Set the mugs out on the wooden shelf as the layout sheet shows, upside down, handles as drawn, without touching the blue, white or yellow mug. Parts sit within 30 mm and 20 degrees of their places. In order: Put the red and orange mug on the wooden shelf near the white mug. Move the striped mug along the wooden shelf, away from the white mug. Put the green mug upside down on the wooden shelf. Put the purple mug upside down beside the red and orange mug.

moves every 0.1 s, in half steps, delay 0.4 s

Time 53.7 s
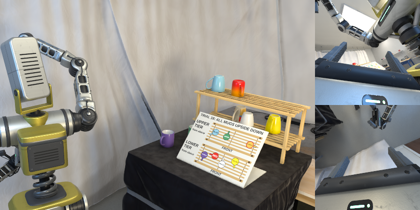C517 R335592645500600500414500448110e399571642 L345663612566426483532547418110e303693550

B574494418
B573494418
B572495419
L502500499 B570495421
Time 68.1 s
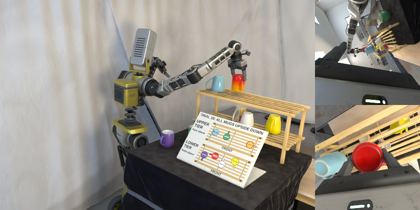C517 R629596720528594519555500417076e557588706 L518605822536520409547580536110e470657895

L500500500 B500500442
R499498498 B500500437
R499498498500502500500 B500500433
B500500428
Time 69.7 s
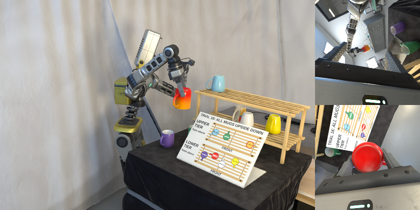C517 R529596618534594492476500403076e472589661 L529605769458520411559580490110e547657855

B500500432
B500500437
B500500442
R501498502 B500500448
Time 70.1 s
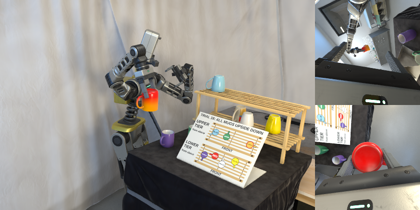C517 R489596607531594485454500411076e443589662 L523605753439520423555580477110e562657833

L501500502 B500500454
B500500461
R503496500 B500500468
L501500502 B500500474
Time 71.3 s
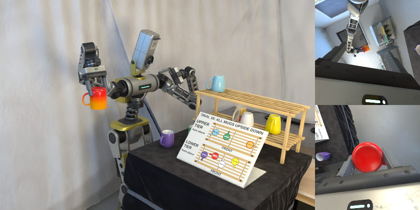C517 R431596607524594476428500430076e402588676 L511605735418520447545580460110e572657795

hold
L527516514506496513495
L557532531513490528500
L580544548519486539500
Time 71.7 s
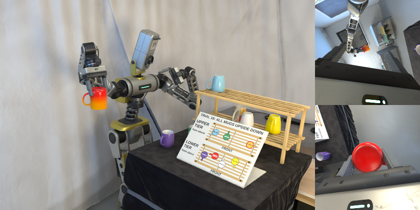C517 R431596607524594476429500430076e402589676 L511605735418520447545580460110e572657795

L591550555522484546500
L596556561525482549500e438564620
L598556567526480548500e432550613
L598554572528480550500
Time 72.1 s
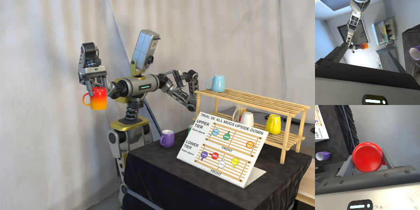C517 R431596607524594476429500430076e402588676 L519610740418512444535588468105e571664803

L596552574529480551500
L596552576528480550500
L596550579528480550500
L595548585529478551500
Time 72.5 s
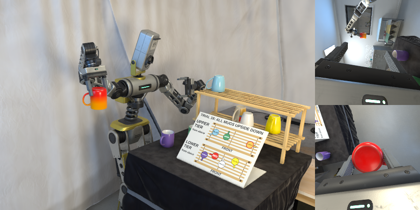C517 R431596607524594476429500430076e402588676 L540621753426495433504599489105e559677829

L595548588531478550500
L593546589531478550500
L593544589529476551500
L593542592529474551500
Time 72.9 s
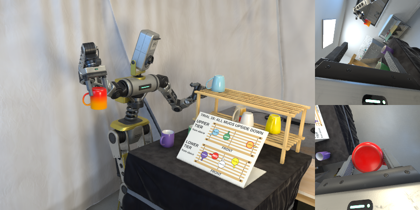C517 R431596607524594476429500430076e402588676 L561632770441485421467594507105e545679847

L594542593530474553500
L594540593530474553500
L593538592530472553500
L593536589529472554500
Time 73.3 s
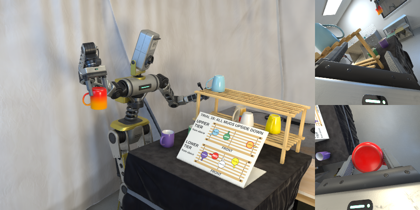C517 R431596607524594476429500430076e402588676 L581642789462486409433572517105e538675860

L591534583527472552500
L583530564525474547500e529442520
L574524537520476540500
L560516495514484527500
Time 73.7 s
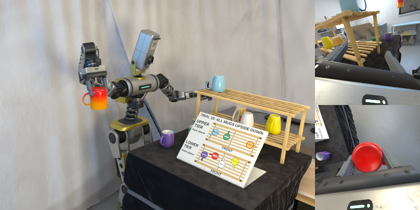C517 R431596608524594476429500430076e402588676 L601650808484498401408537514105e538666868

L547508454509492514500e535498479
L539504427504496505500
L534502418
L530500413
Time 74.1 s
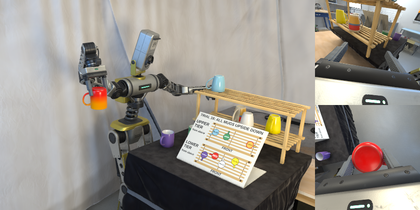C517 R431596608524594476429500430076e402588676 L618656819500511401400504500105e545654872

L530500413e536504465
L530500413e537512457
L530500411e539510453
L530500411
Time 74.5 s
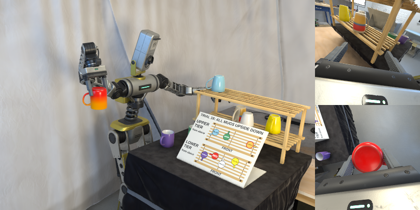C517 R431596608524594476429500430076e402588676 L626656804501514401400500499105e552653867

L529500412
L529500412
L527500410
L526502412500500500500
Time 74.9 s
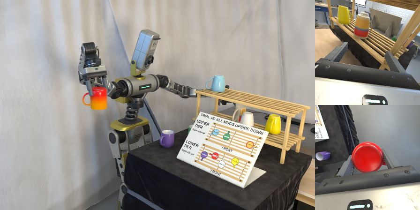C517 R431596608524594476429500430076e402588676 L632656785501514401400500499105e560654859

L523502417
L517500432
L511498450500500500500
L505500475
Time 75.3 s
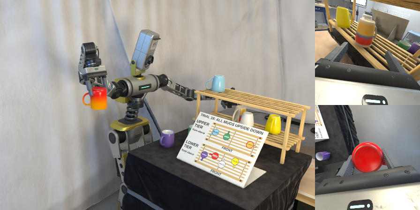C517 R431596608524594476429500430076e402588676 L638657766501514401400500499105e568656846

hold
L500500500
hold
L500500497
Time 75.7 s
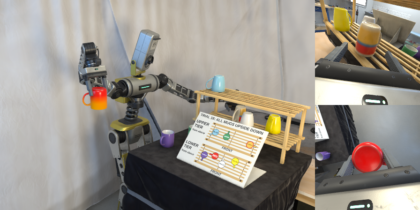C517 R431596607524594476429500430076e402588676 L641656753501514401400500499105e573656834

L502504483
L501506466
L499506449
L500508440
L502508442
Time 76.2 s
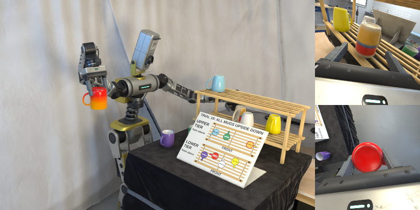C517 R431596607524594476429500430076e402588676 L641657752501514401400500499105e573656833

L501508448
L501506460
L500504474500500500500
L501500489
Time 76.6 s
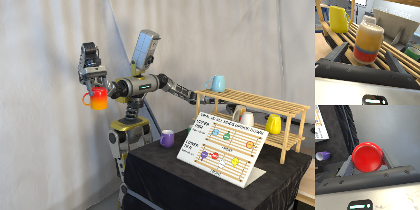C517 R431596608524594476429500430076e402588676 L641658744501514401400500499105e575657826

hold
hold
L498500501500500500460
L498500501500500500460
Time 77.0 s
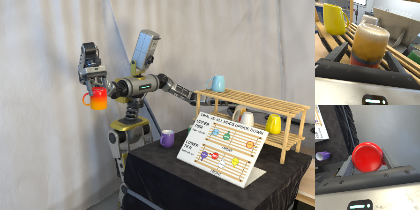C517 R431596607524594476429500430076e402588676 L641659733501514401400500499105e575657819

L501500502500500500460
L501500502500500500475
hold
L501496502
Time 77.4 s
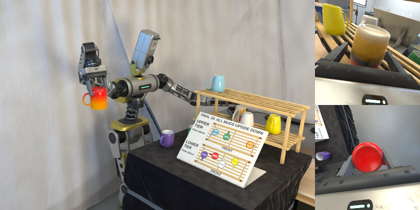C517 R431596607524594476429500430076e402588676 L641659733501514401400500499105e575657818

L501492504
L499488511
L498486520
L495490532
L494492543
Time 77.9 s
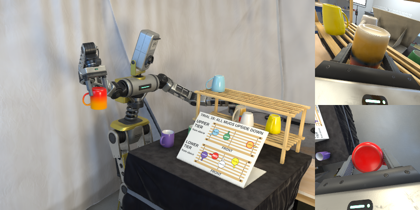C517 R431596607524594476429500430076e402588676 L641659733501514401400500499079e575657819

L492496556
L489496566
L485498574
L484498578e479496569
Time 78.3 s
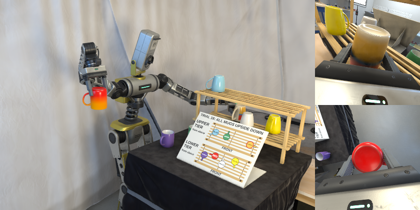C517 R431596607524594476429500430076e402588676 L641658736501515401400500499079e575657822

L483498581498500501500
L483498584
L480498583500500500500
L480498583
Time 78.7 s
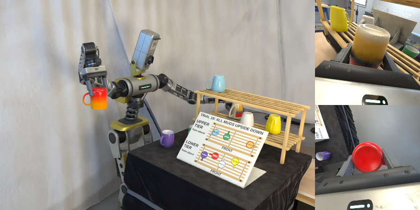C517 R431596607524594476429500430076e402588676 L639657748501514401400500499079e572658834

L480498583
L480500583
L479500582500498500500
L479498582
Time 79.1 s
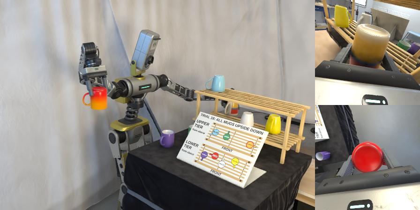C517 R431596608524594476429500430076e402588676 L635657766501514401400500499079e567657848

L480498583
L480500583
L479500585
L479500585
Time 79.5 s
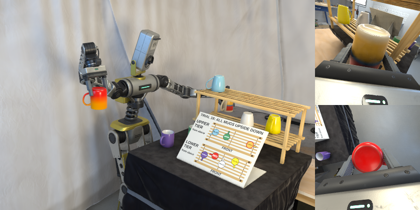C517 R431596607524594476429500430076e402588676 L631657786502514401400500498079e560655859

L479500582e474498519
L481502575e477496516
L485502561498498501500e485498513
L490502544e489500509
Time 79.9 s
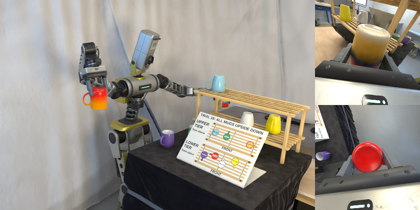C517 R431596607524594476429500430076e402589676 L626657804503515401400500497079e553655866

L493500523
hold
hold
hold
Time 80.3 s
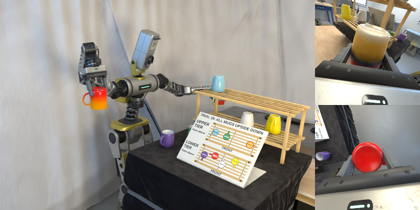C517 R431596608524594476429500430076e402588676 L623657818503515401400500497079e549654870

R513500500499498498500 L472492482493508501500
R528500500496496498500 L440482461486518501500
R540502498494494499500 L416474445481526502500
R547502500496492498500 L403470435477532501500e465536495
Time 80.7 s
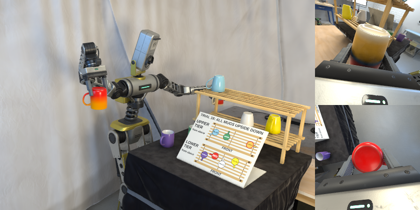C517 R431596608524594476429500430076e402588676 L622657822503514401400500497079e548654870

R551502502495490497500 L395470428476534499500e467538491
R551502505493488498500 L391470427475536497500e470540486
R550500508494488499500 L389470428472536494500e475540482
R552500509497488500500 L391470429472536492500
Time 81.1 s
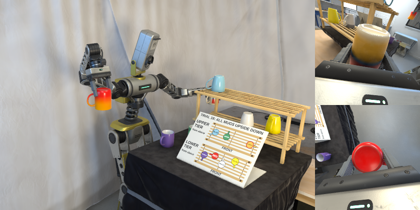C517 R437597607525593474431499428076e403589675 L611654815492506401400499508079e544659870

R551500512497490500500 L390470432472536492500
R548500515497488500500 L387470435474536490500
R547500516497488503500 L385470439473534489500
R548500518498488504500 L387470440473534489500
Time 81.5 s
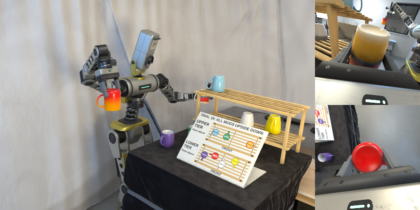C517 R449597608529592473438496422076e404589674 L585647798464486408407507536079e537668867

R549500519500486503500 L386470443473534486500
R548500520501486502500 L386470446473534486500
R545500523503486503500 L384468447473534486500
R546500525502486506500 L386466449473534486500
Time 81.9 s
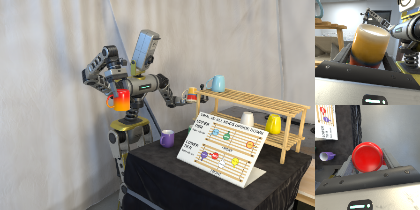C517 R460598611530592474445494417076e408588673 L560641784440474425420522556079e534676861

R546500525502486506500 L388464452473534486500
R546502525503488503500 L390462453473536486500
R545502523503488503500 L391458452472538484500e539524380
R546504522504486505500 L394454450472538484500e537514353
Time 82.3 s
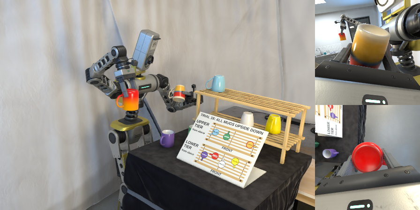C517 R471599615530593478454494411076e413587673 L535634772420468449440542568079e536682851

R546504522504486505500 L403448448470540483500
R546504522501488504500 L414442446469542481500
R546504522501488504500e532488505 L432436442469544478500
R546504522503488503500e533488506 L451432440473544476500
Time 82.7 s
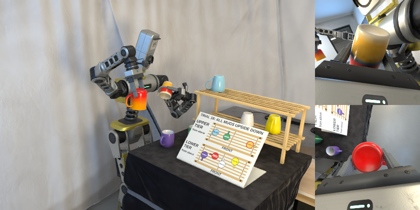C517 R479599620529594482462494408076e419585672 L514627764408469476461560570079e543687831

R543504521501488502500 L479430440475542476500
R541504521498490501500 L500434443479538478500
R534500516498492501500 L511446457485528481500
R524500514500494500500 L513462471491518486500
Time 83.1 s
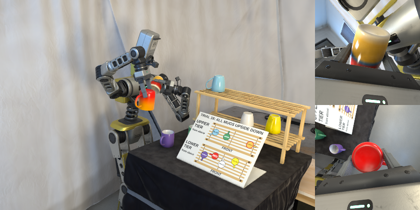C517 R490601624527595487471495404076e426583672 L496615753403481513493578562079e550681792

R512498508 L509480485496510493500
R503498503500498500500
hold
hold
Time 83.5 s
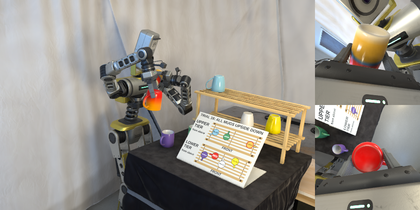C517 R499602628527596489479495402076e432582673 L495601741410503542524586545079e552657764

L500498500
B500500496
B500500488
B500500478
L497498500501500502500 B500500469
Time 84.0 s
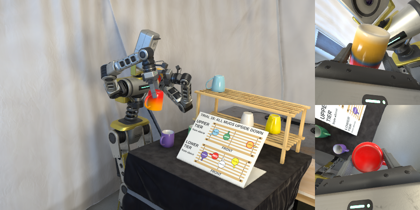C517 R500602629527596490481495402076e433582673 L496600740411505545527586544079e552652761

R497496500 B500500461
B500500453
R497498500 B500500446
R496498501500502500500 B500500439
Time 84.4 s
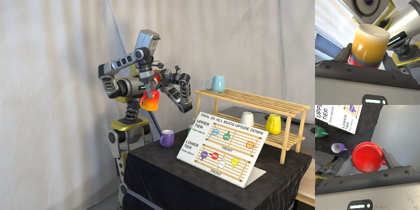C517 R493602627526596488476495403076e430582674 L494600738413505549529586542079e551652758

B500500433
B500500428
B500500425
B500500422
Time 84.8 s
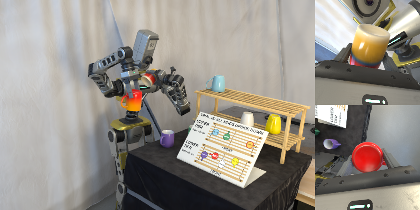C517 R469602624524596485462495408076e415582679 L487599734421504562535586538079e546652746

B500500419
B500500417
B500500418
B500500419
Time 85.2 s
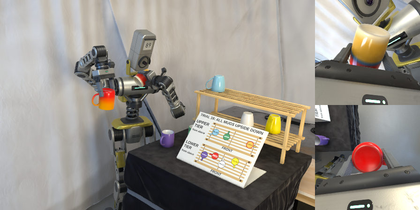C517 R434602627520596480442495419076e393582691 L475599730437505577542586530079e536652729

B500500421
B500500423
B500500427
B500500432
